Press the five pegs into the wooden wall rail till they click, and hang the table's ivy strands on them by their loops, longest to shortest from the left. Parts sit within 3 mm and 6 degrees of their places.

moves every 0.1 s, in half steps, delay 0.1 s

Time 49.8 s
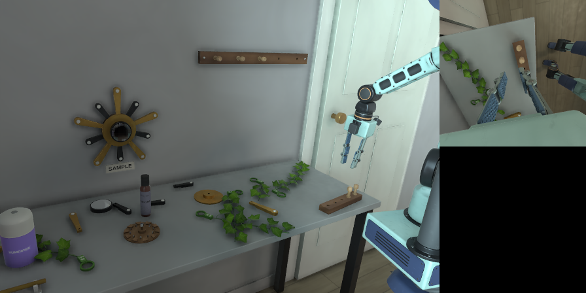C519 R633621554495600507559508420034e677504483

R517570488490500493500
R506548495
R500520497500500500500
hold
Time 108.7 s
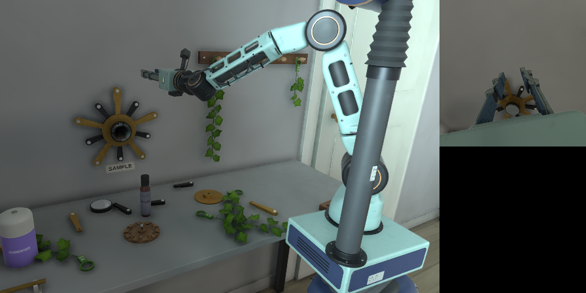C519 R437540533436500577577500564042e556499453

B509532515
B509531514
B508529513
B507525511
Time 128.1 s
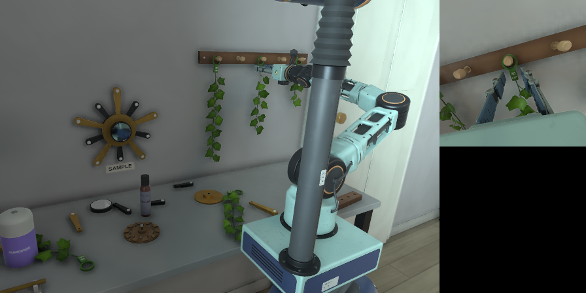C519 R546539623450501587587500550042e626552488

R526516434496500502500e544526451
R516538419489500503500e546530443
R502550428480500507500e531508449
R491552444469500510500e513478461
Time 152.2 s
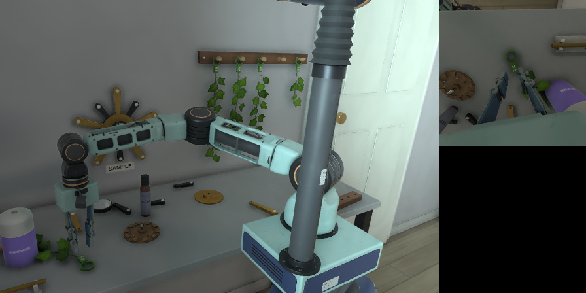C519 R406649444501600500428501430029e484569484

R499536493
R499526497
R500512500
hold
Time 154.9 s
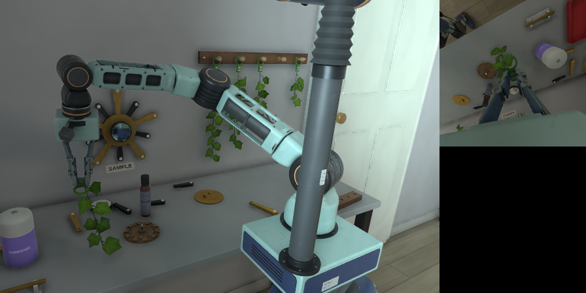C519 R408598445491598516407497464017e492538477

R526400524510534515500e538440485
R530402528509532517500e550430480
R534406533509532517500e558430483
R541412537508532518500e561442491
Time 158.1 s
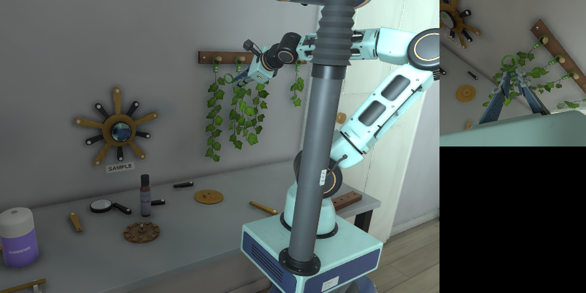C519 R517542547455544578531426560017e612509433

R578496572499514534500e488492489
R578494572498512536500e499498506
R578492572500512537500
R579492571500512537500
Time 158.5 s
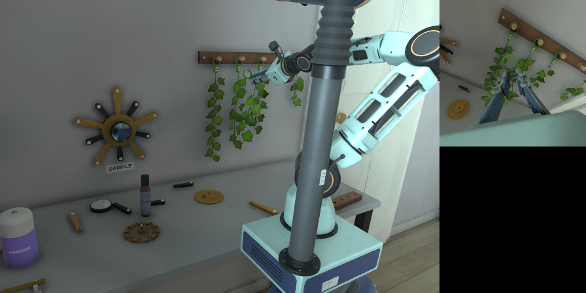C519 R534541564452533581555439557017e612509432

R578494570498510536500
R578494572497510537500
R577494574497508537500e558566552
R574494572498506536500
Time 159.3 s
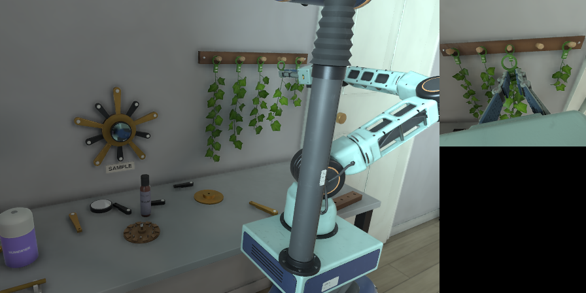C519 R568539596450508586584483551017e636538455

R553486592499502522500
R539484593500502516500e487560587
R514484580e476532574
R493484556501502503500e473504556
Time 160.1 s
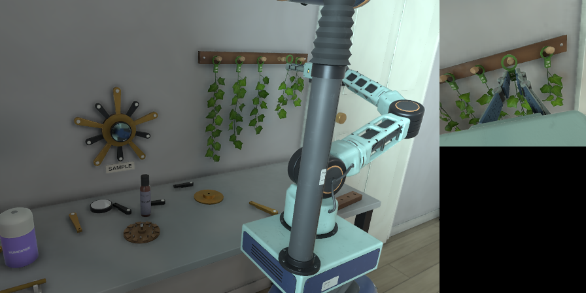C519 R579535625450500587587500550017e633556481

hold
hold
hold
hold
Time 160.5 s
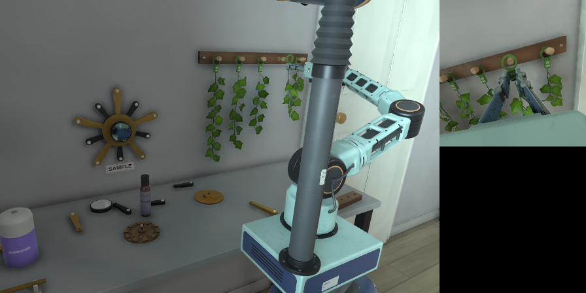C519 R579535625450500587587500550017e633556481

hold
hold
hold
hold
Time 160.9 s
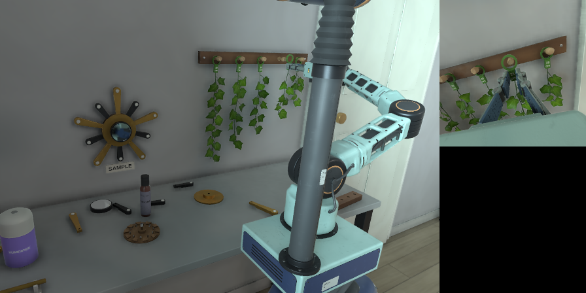C519 R579535625450500587587500550017e633556481

hold
hold
hold
hold
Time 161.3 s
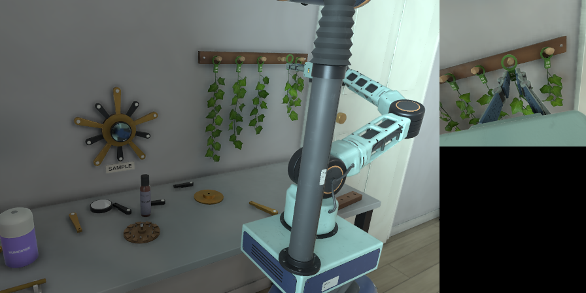C519 R579535625450500587587500550017e633556481

hold
hold
R492502514
R485506526
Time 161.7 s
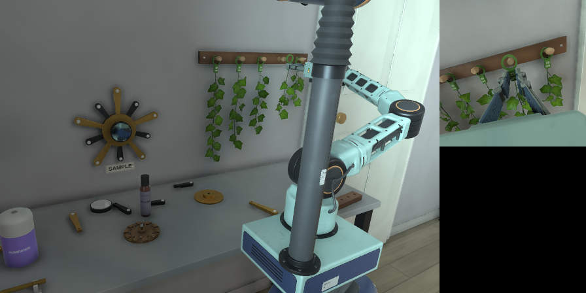C519 R579535625450500587587500550017e633556481

R481508533
R482506531
R482502531
R481500533
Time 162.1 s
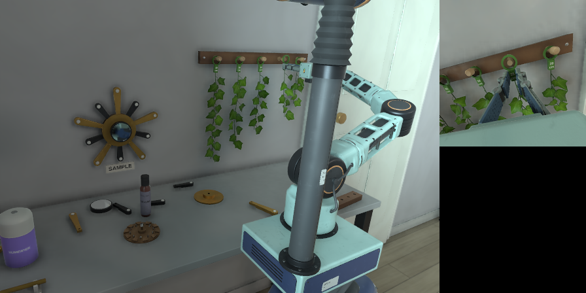C519 R575536631450500587587500550017e630556487

R484504528
R487510523
R495512513
R496512507
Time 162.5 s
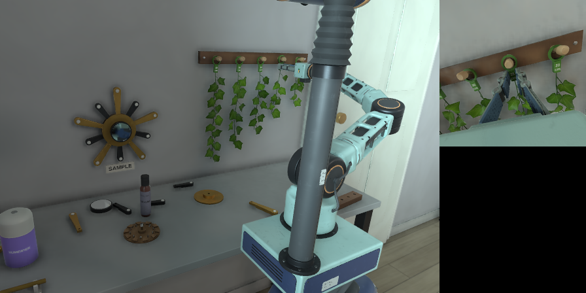C519 R572537637450500587587500550017e625557493

hold
hold
hold
hold
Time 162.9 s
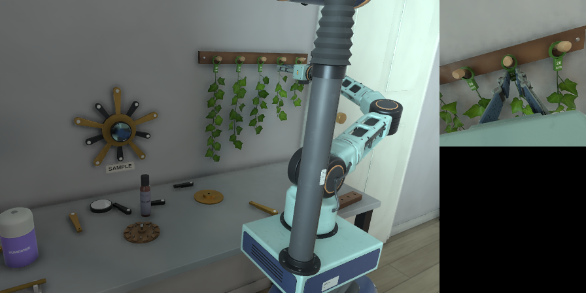C519 R571539638450500587587500550017e625558494

hold
hold
R500500500
hold
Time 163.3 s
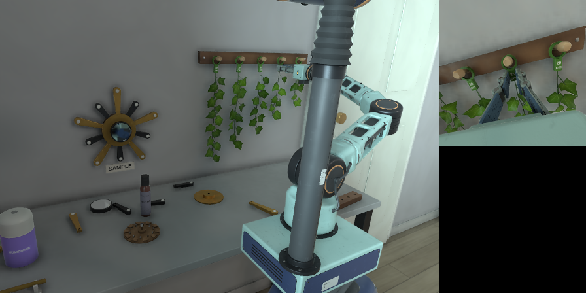C519 R571539638450500587587500550017e625558494

hold
hold
hold
hold
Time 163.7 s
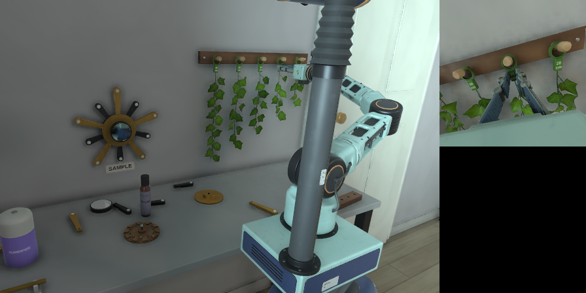C519 R571539638450500587587500550017e625558494

hold
hold
hold
hold
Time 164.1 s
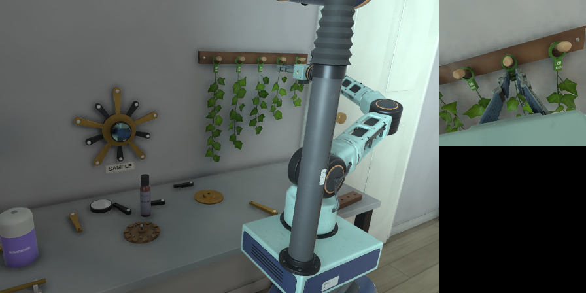C519 R571539638450500587587500550017e625558494

hold
hold
R500500500500500500525
hold
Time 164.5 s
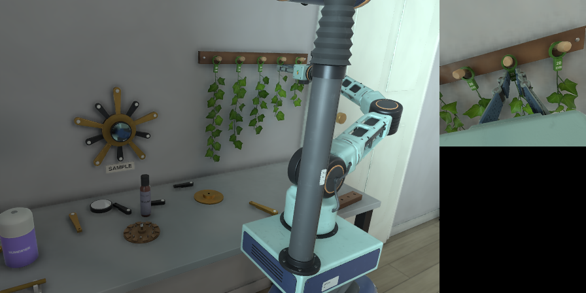C519 R571539638450500587587500550017e625558494

hold
hold
hold
hold
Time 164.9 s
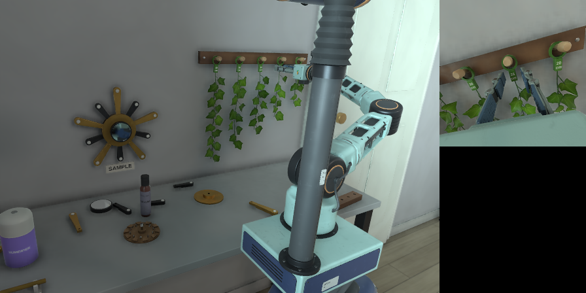C519 R571539638450500587587500550042e625558494

R506500490
R518500469
R533500443
R545500422e553506427
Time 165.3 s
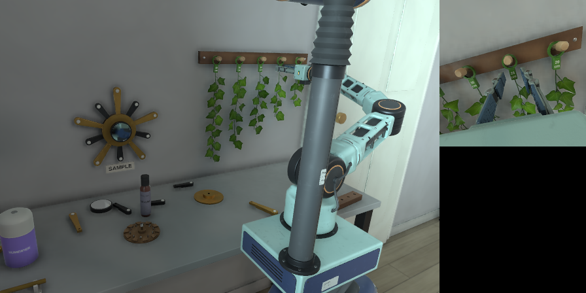C519 R572539637450500587587500550042e627557490

R546500420500498500518
R538502434
R522502457
R508500482
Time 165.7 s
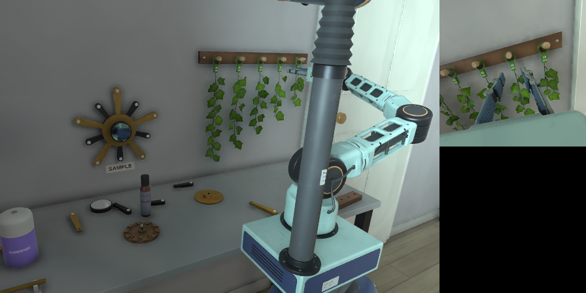C519 R581539621451500587587500549045e637558475

hold
hold
hold
hold
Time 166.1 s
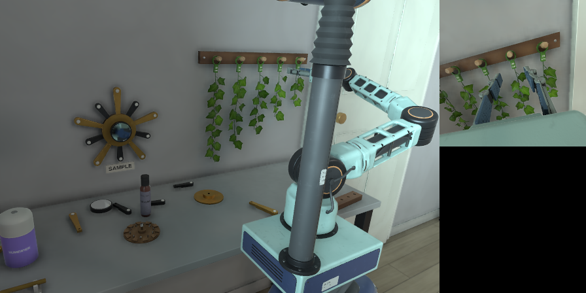C519 R583539617450500587587500550060e639559473

hold
hold
hold
hold
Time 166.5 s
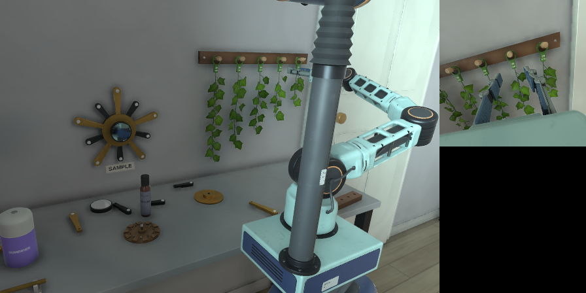C519 R583539617450500587587500550060e639559473

hold
hold
hold
hold
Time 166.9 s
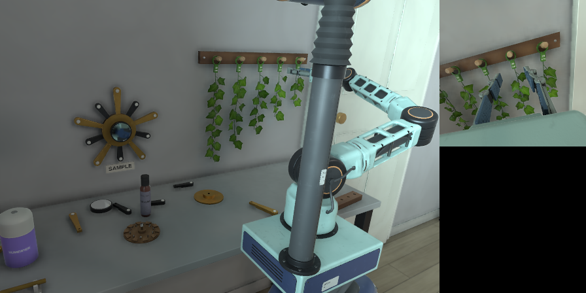C519 R583539617450500587587500550060e639559473

done
